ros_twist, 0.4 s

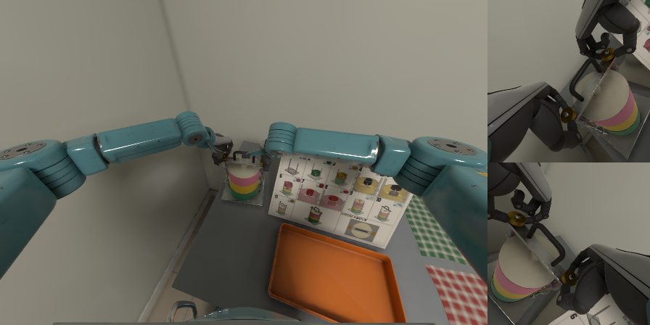R 548 -76 192, 0 0 -100, 100 -2 0, 12, tips 16 28 108, 18 66 108, 6 45 72. L 576 76 190, 0 1 -100, -87 49 0, 13, tips 17 -27 106, 17 -66 108, 6 -45 63. Base. Head 0 46. Camera 133 0 629, 69 0 -72, 0 -100 0

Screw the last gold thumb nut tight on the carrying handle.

right_twist: {linear: {x: 0.000, y: 0.000, z: 0.000}, angular: {x: 0.00, y: 0.00, z: 0.00}}
right_gripper: {position: 0.017}
right_thumb: {thumb_x: -0.012, thumb_y: -0.012, thumb_z: 0.004}
right_index: {index_x: 0.007, index_y: 0.016, index_z: 0.003}
right_middle: {middle_x: 0.000, middle_y: 0.000, middle_z: 0.000}
left_twist: {linear: {x: 0.000, y: 0.000, z: 0.000}, angular: {x: 0.00, y: 0.00, z: 0.00}}
left_gripper: {position: 0.000}
left_thumb: {thumb_x: 0.000, thumb_y: 0.000, thumb_z: 0.000}
left_index: {index_x: 0.000, index_y: 0.000, index_z: 0.000}
left_middle: {middle_x: 0.000, middle_y: 0.000, middle_z: 0.000}
cmd_vel: {linear: {x: 0.000, y: 0.000}, angular: {z: 0.000}}
head: {pan: 0.00, tilt: 0.00}
